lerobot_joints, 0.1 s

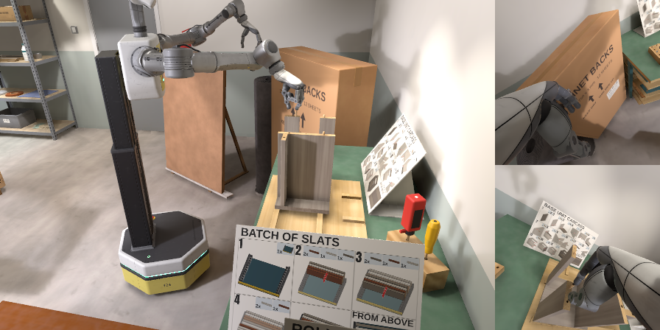R joints 58 91 -60 105 61 -72 76, 642 -567 1079, 0 0 -100, 77 -64 -1, 6, tips 16 35 134, 17 67 135, 7 47 81, -11 43 71. L joints 67 65 -34 109 78 -96 44, 650 293 1187, -17 0 -98, -97 16 17, 67, tips 12 -9 134, 25 -93 135, 7 -93 136, -12 -93 132. Torso joints 858. Base. Camera 208 -1856 1509, 16 88 -45, 98 -20 -3
{"right_j1.pos": 58.3, "right_j2.pos": 90.8, "right_j3.pos": -59.9, "right_j4.pos": 105.5, "right_j5.pos": 60.7, "right_j6.pos": -71.5, "right_j7.pos": 76.4, "right_grip.pos": 6, "right_thumb_x.pos": 15.9, "right_thumb_y.pos": 34.5, "right_thumb_z.pos": 134.1, "right_index_x.pos": 16.6, "right_index_y.pos": 66.5, "right_index_z.pos": 135.3, "right_middle_x.pos": 7.1, "right_middle_y.pos": 46.7, "right_middle_z.pos": 80.6, "right_ring_x.pos": -11.1, "right_ring_y.pos": 43.3, "right_ring_z.pos": 71.0, "left_j1.pos": 67.2, "left_j2.pos": 65.3, "left_j3.pos": -34.3, "left_j4.pos": 108.6, "left_j5.pos": 78.4, "left_j6.pos": -96.1, "left_j7.pos": 43.6, "left_grip.pos": 65, "left_thumb_x.pos": 11.8, "left_thumb_y.pos": -9.2, "left_thumb_z.pos": 133.8, "left_index_x.pos": 25.0, "left_index_y.pos": -92.9, "left_index_z.pos": 135.4, "left_middle_x.pos": 6.7, "left_middle_y.pos": -92.8, "left_middle_z.pos": 135.5, "left_ring_x.pos": -11.6, "left_ring_y.pos": -93.3, "left_ring_z.pos": 131.6, "t1.pos": 858.0, "forward.pos": 0.0, "left.pos": 0.0, "turn_left.pos": 0.0}

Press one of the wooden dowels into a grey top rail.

{"right_j1.pos": 57.2, "right_j2.pos": 90.6, "right_j3.pos": -60.2, "right_j4.pos": 105.6, "right_j5.pos": 59.8, "right_j6.pos": -70.6, "right_j7.pos": 77.2, "right_grip.pos": 6, "right_thumb_x.pos": 15.7, "right_thumb_y.pos": 33.7, "right_thumb_z.pos": 134.7, "right_index_x.pos": 16.4, "right_index_y.pos": 67.0, "right_index_z.pos": 135.3, "right_middle_x.pos": 7.1, "right_middle_y.pos": 47.2, "right_middle_z.pos": 80.0, "right_ring_x.pos": -11.1, "right_ring_y.pos": 43.3, "right_ring_z.pos": 71.1, "left_j1.pos": 67.2, "left_j2.pos": 65.3, "left_j3.pos": -34.3, "left_j4.pos": 108.7, "left_j5.pos": 78.4, "left_j6.pos": -96.2, "left_j7.pos": 43.6, "left_grip.pos": 65, "left_thumb_x.pos": 12.1, "left_thumb_y.pos": -8.4, "left_thumb_z.pos": 134.2, "left_index_x.pos": 25.7, "left_index_y.pos": -92.2, "left_index_z.pos": 135.4, "left_middle_x.pos": 6.7, "left_middle_y.pos": -92.7, "left_middle_z.pos": 135.5, "left_ring_x.pos": -11.5, "left_ring_y.pos": -93.4, "left_ring_z.pos": 131.6, "t1.pos": 858.0, "forward.pos": 0.0, "left.pos": 0.0, "turn_left.pos": 0.0}
